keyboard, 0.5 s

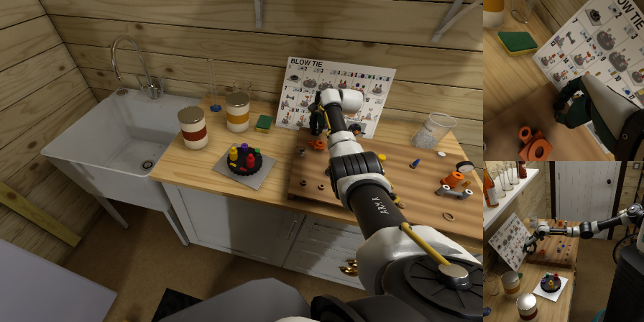R 306 573 686, 0 100 0, -11 0 99, 30, tips 15 24 124, 23 69 125, 6 68 126, -10 40 66, -21 39 59. Base. Head -21 48. Camera 1548, 0 75 67, 100 0 0

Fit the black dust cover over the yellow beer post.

> f3 x16 thumb 0 5 0 index 0 -6 0 middle 0 -9 0
